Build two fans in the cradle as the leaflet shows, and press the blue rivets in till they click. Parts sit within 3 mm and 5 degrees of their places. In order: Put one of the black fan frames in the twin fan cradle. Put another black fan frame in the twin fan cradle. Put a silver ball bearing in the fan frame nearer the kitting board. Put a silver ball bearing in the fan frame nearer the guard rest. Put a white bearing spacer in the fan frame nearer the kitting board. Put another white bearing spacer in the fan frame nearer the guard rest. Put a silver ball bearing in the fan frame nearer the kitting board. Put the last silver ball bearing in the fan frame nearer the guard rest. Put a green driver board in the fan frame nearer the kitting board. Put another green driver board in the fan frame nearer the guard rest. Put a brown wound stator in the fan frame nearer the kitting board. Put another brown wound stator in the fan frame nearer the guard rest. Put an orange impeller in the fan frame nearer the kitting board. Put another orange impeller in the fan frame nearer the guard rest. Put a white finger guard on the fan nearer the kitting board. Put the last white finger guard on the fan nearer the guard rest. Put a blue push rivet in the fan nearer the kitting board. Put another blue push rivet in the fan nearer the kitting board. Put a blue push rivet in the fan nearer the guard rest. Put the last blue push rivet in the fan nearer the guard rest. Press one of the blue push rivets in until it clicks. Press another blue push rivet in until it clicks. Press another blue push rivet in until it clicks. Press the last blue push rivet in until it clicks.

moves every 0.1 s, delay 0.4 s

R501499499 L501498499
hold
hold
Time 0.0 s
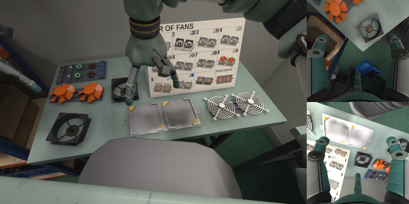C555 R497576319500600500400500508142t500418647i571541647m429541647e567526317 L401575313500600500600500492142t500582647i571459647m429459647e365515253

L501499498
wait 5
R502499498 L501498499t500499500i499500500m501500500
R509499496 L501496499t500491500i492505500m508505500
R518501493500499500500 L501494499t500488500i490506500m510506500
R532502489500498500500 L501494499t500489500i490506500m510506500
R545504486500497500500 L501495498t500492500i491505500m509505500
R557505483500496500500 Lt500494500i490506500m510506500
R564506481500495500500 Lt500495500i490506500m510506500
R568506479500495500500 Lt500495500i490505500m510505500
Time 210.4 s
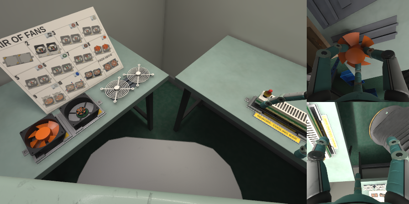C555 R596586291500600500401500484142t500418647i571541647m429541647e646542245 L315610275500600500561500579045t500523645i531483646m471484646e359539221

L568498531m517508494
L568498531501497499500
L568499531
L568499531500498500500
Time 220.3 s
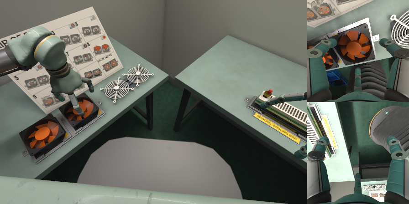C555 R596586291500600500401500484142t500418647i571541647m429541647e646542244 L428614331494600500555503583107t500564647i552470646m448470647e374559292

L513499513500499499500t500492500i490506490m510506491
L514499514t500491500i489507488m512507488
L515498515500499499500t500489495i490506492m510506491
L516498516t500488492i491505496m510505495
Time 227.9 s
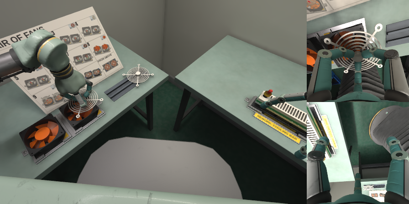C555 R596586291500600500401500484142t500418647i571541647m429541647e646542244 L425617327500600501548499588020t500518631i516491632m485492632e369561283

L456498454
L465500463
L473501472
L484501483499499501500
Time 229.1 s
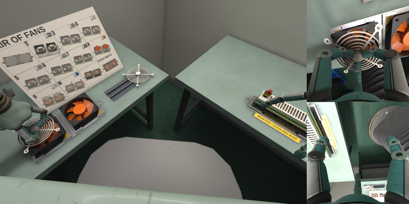C555 R596586291500600500401500484142t500418647i571541647m429541647e646542244 L399618300500600500548500588020t500518631i516491632m485492632e357547245

L501511500
L501511500
L500509499
L500507499
L500506499
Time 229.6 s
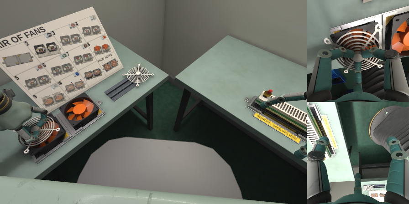C555 R596586291500600500401500484142t500418647i571541647m429541647e646542244 L399619301499600500548501588020t500518631i516491632m485492632e357547246

L500505499
L500504499
L500504499
hold
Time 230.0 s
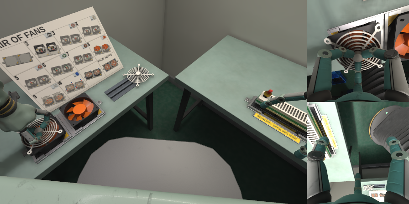C555 R596586291500600500401500484142t500418647i571541647m429541647e646542244 L399622301499600499549501587020t500518631i516491632m485492632e357548247

hold
hold
Lt500497499i494504496m506503496
Lt500499500i498501499m502501499
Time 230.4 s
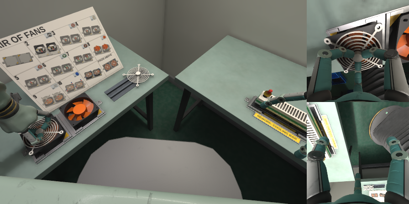C555 R596586291500600500401500484142t500418647i571541647m429541647e646542244 L399624301499600499549501587020t500518631i516491632m485492632e357548247

Lt500501500i501500500m499500500
Lt500502500i502499500m498499500
Lt500504500i503498500m497498500
Lt500504500i503498500m497498500
Lt500504500i503498500m497498500
Lm497498500
Lt500502500
Li502499500
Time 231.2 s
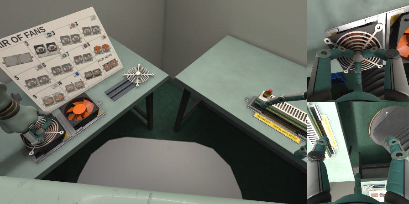C555 R596586291500600500401500484142t500418647i571541647m429541647e646542244 L399624301499600499549501587025t500521631i518490632m482490632e357548247

hold
hold
Li500500501m500500501
Lt500500501
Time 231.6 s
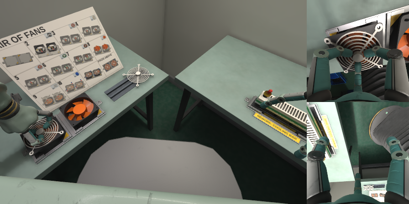C555 R596586291500600500401500484142t500418647i571541647m429541647e646542244 L399624301499600499549501587032t500524631i521488632m480489632e357548247

Li499500501
hold
Li499500500
L500499500t500499500
L502493501
L505486505
L515481514
L525480525t500501500
L537485536i501500500
L544490543t500501501
L549495548m499499501
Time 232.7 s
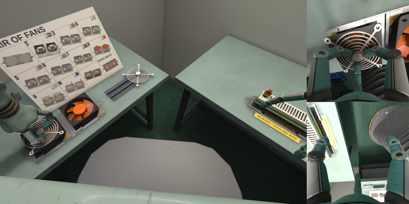C555 R596586291500600500401500484142t500418647i571541647m429541647e646542244 L399622301499600499549501587031t500523632i520488632m479488632e357549249

L550497549i500499501e528523572
L551498549501500499500e534519570
L551498549
L551498549
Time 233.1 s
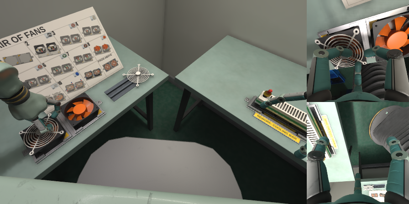C555 R596586291500600500401500484142t500418647i571541647m429541647e646542244 L410618312499600499549501587032t500524632i521488632m479488632e361557266

L551499550
L551499550
L551499550
L551498550
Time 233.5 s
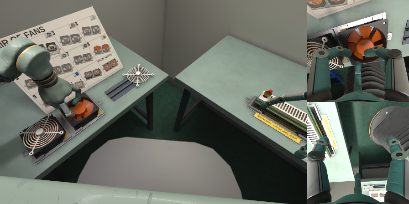C555 R596586291500600500401500484142t500418647i571541647m429541647e646542244 L425618327500600499549501587033t500524633i521487633m479488633e371562287

L551498549
L550498549
L550498549
L550499550501499500500
